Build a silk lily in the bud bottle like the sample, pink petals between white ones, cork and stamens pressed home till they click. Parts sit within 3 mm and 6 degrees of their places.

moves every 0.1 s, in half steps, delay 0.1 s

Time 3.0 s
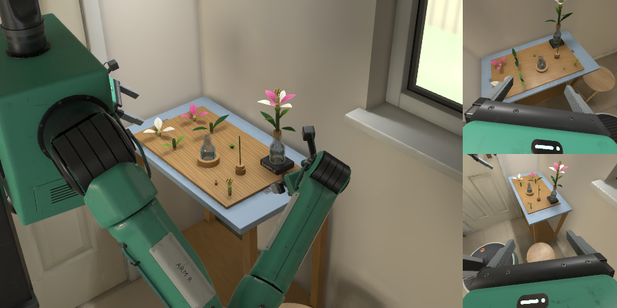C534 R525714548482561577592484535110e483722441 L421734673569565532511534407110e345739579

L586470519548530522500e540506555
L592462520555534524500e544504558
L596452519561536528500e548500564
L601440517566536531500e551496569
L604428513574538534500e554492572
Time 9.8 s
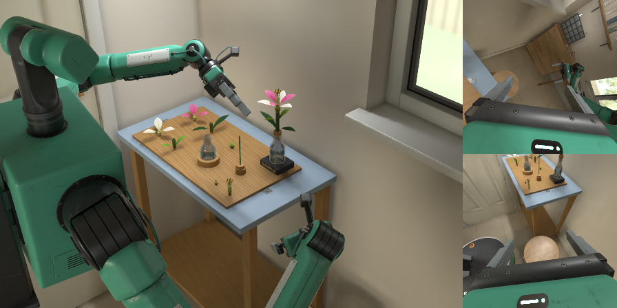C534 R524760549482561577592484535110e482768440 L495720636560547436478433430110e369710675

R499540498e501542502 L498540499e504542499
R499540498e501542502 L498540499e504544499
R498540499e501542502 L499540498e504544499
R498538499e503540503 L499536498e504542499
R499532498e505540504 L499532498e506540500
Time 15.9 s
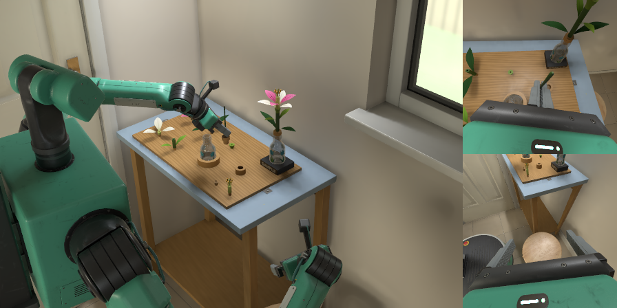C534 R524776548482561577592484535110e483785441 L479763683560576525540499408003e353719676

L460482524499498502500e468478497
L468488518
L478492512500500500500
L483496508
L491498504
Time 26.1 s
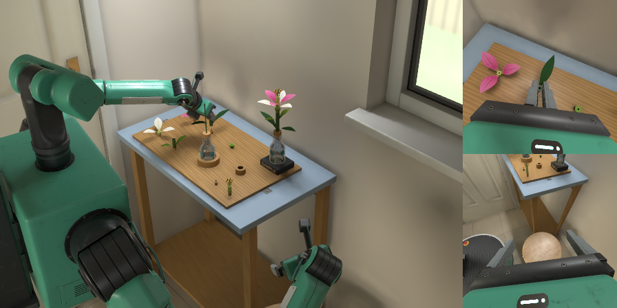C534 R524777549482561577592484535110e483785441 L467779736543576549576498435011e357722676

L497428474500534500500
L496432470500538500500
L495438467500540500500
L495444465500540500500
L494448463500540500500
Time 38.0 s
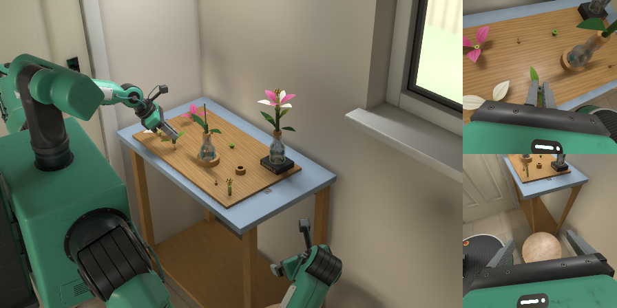C534 R524776549482561577592484535110e482784441 L437779711561579509515500401010e323706667

L512404487
L518398480
L524400474
L530404469
L533408466501500498500
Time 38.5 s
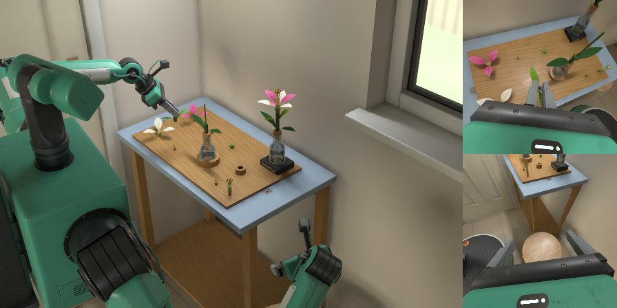C534 R524777549482561577592484535110e482784441 L442753705561579509515500401010e322704667

L535418464
L535428464
L533442466
L530452467
L527466470
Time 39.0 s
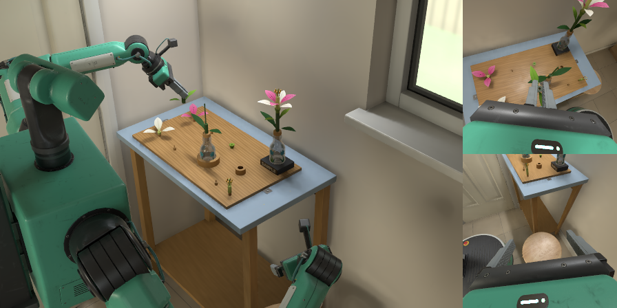C534 R524777549482561577592484535110e482784441 L451735696562578509515500401010e328706670

L524476474
L518486480e520502510
L513492485
hold
L501498496
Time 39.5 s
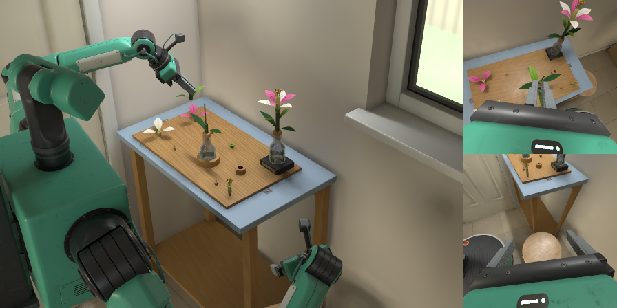C534 R524777549482561577592484535110e482784441 L456732692562578509515500401010e332707671

hold
hold
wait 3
L512498495
L526498495
L535502493
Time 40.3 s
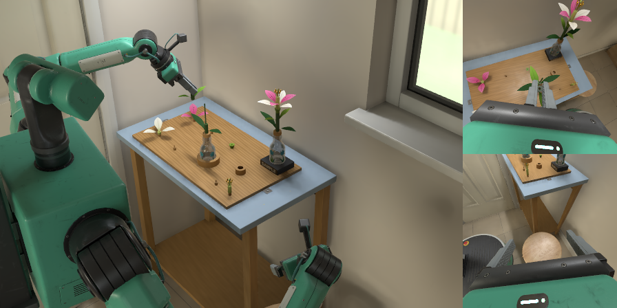C534 R524776548482561577592484534110e482784441 L459732692562578509515500401010e335708672

L538504492
L529504494
L518504495
L507506496
L503508497
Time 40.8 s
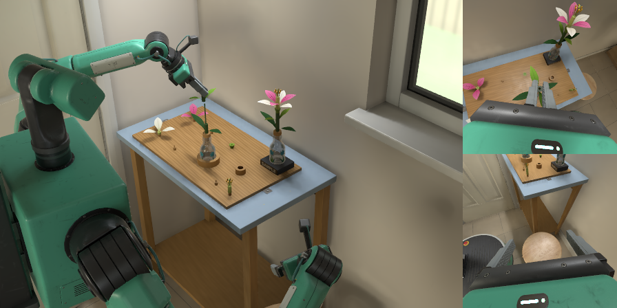C534 R524776549482561577592484535110e482784441 L466734691562578509515500401010e341711674

L501508498
L499508498
L499508498
L499506498
L499504498
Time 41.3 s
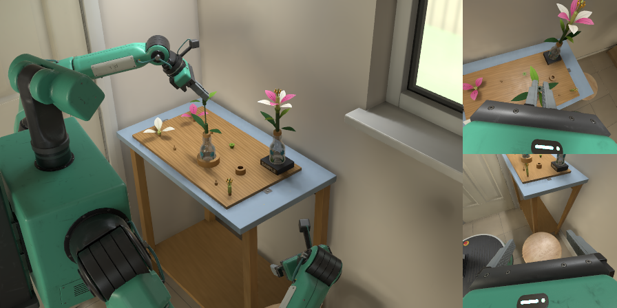C534 R524777549482561577592484535110e482784441 L466737691562578509515500401010e341711674

hold
hold
hold
L499514498
L499534498
L499548498
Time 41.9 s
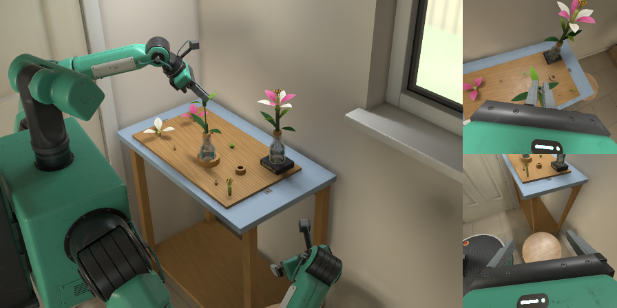C534 R524777548482561577592484535110e482784441 L466741691562578509515499401010e341712674

L499552498
L499548498
L499538498
L499526498
L499516498
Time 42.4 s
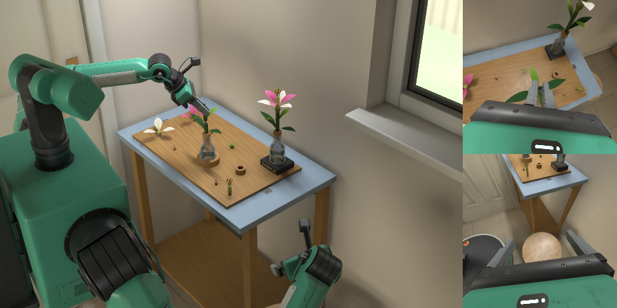C534 R524777549482561577592484535110e482784441 L466753691562578509515500401010e340714673

L499506498
L499500498502498501516
hold
L501498498500500500500
hold
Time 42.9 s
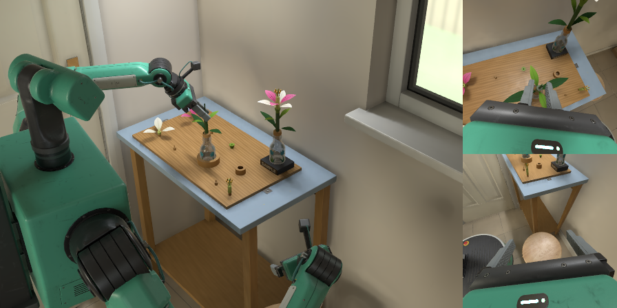C534 R524776549482561577592484535110e482784441 L466755691562578510516500401026e340714673

hold
hold
L488484497
L476468495500500500510
L465456498500504500500
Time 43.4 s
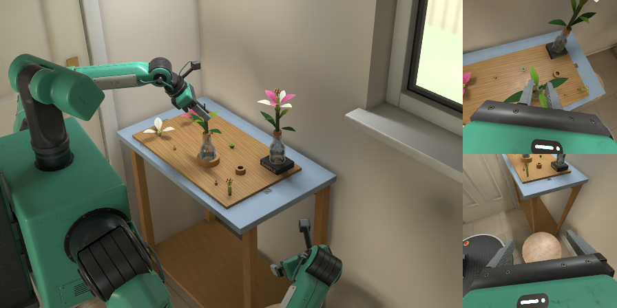C534 R525777549482561577592484535110e482784441 L465753691562578510516500401026e337712673

L460456507501508498500
L465472527501512498500
L478492548500516500500
L501514561498524499500
L520532566499530498500e549520516
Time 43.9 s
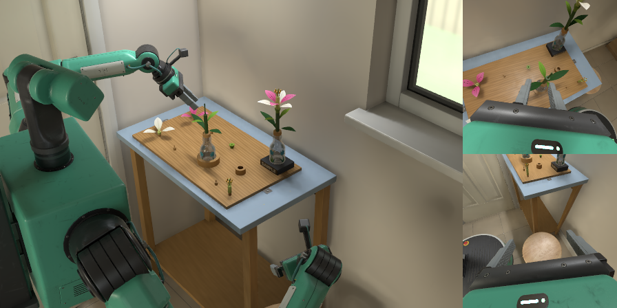C534 R524776548482561577592484534110e482784441 L457747701563578501502500400036e334710672

L534542562501532498500
L542544556502536499500
L547550547501538498500
L549552541501536498500
L547560532502536499500
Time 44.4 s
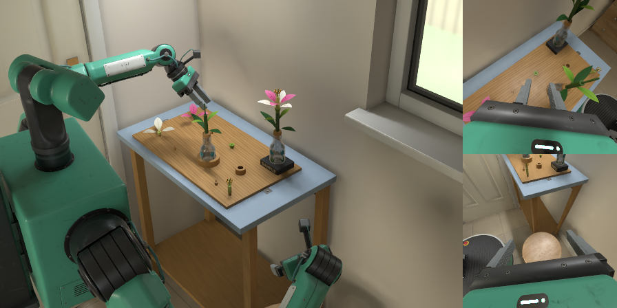C534 R524776549482561577592484535110e483785441 L469761716561576479469499405036e357720676

L543566523503536497500
L537570502501532496500
L528570481501528498500
L520562473502520501500
L515548471502514501500
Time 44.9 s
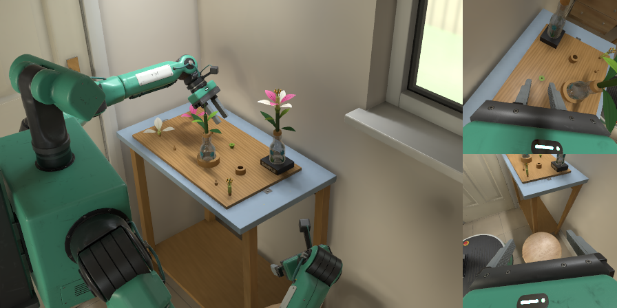C534 R524777549482561577592484535110e483785441 L478779717555575464445500417036e379730674

L510532478500508500500
L508520486
L506508493
L501500496
hold
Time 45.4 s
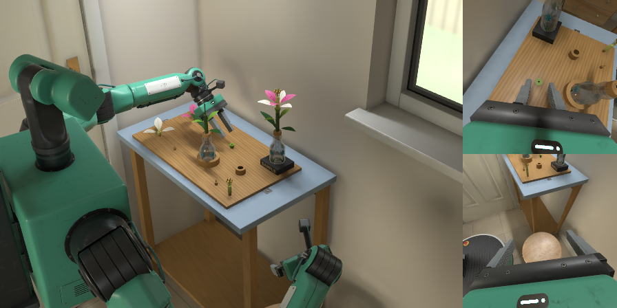C534 R524777549482561577592484535110e482785441 L481786713553575461441500419036e382732673

hold
hold
L506510493502500501500
L512524489504500501500
L517534484
